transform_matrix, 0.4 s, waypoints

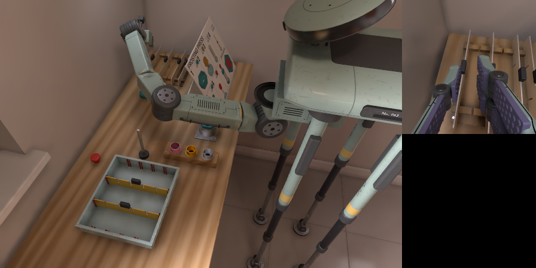R 816 -376 189, 10 -75 -65, -99 -13 0, 20. Base. Camera 289 761 910, 16 -65 -74, -97 -24 0
matrix: 0.084 -0.992 0.095 0.816 -0.644 -0.127 -0.754 -0.376 0.760 0.002 -0.650 0.189; gripper: 0.020
base: 0.000 0.000 0.000

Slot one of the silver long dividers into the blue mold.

matrix: 0.005 -1.000 0.005 0.840 -0.649 -0.007 -0.761 -0.456 0.761 0.000 -0.649 0.130; gripper: 0.019
